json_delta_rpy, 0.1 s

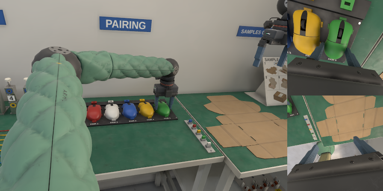R 643 -439 332, 0 0 -100, 0 -100 0, 110. L 862 -127 37, 1 0 -100, -4 -100 0, 65. Base. Camera 123 217 494, 85 -27 -45, -26 -96 8

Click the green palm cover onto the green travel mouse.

{"right": {"position": {"x": 0.7, "y": -0.1, "z": -0.5}}, "left": {"position": {"x": 0.6, "y": -0.1, "z": 3.5}, "grip": 0.49}}
